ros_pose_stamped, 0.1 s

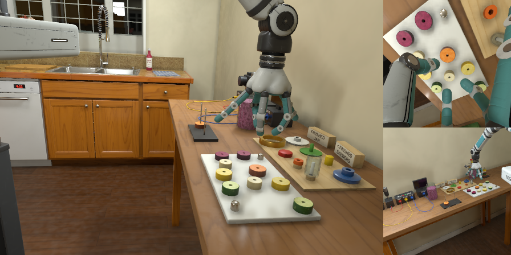R 657 247 144, 0 0 -100, 44 -90 0, 49, tips 0 -33 146, 112 -37 129, 19 26 147, -20 26 146, -111 -35 131. Camera 624 -451 341, -21 93 -30, 97 23 5
pose: {position: {x: 0.6566, y: 0.2472, z: 0.1437}, orientation: {x: -0.974, y: -0.226, z: 0.001, w: 0.001}}
gripper: {position: 0.0492}
thumb: {thumb_x: 0.0000, thumb_y: -0.0326, thumb_z: 0.1463}
index: {index_x: 0.1125, index_y: -0.0368, index_z: 0.1294}
middle: {middle_x: 0.0188, middle_y: 0.0264, middle_z: 0.1465}
ring: {ring_x: -0.0196, ring_y: 0.0262, ring_z: 0.1465}
little: {little_x: -0.1109, little_y: -0.0355, little_z: 0.1312}

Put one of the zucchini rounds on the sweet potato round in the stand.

pose: {position: {x: 0.6854, y: 0.2036, z: 0.1354}, orientation: {x: -0.974, y: -0.225, z: 0.001, w: -0.001}}
gripper: {position: 0.0489}
thumb: {thumb_x: 0.0000, thumb_y: -0.0326, thumb_z: 0.1461}
index: {index_x: 0.1125, index_y: -0.0369, index_z: 0.1297}
middle: {middle_x: 0.0187, middle_y: 0.0264, middle_z: 0.1462}
ring: {ring_x: -0.0197, ring_y: 0.0265, ring_z: 0.1465}
little: {little_x: -0.1141, little_y: -0.0365, little_z: 0.1278}
